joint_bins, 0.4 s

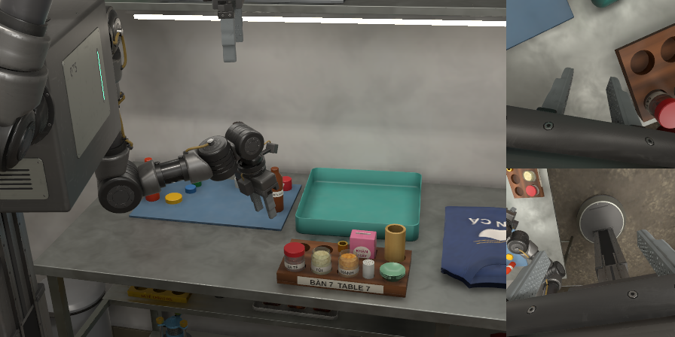R joints 157 -5 -119 99 -37 60 -154, 385 33 657, 0 0 -100, 0 -100 0, 110. L joints -5 7 17 110 21 -94 7, 390 452 114, 19 17 -97, 68 -73 1, 43. Torso joints 923. Base. Camera 531 -1203 1004, -9 90 -42, 100 8 -5

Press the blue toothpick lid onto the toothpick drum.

128 128 128 128 128 128 128 255 134 124 187 113 136 124 103 99 128 128 128 128
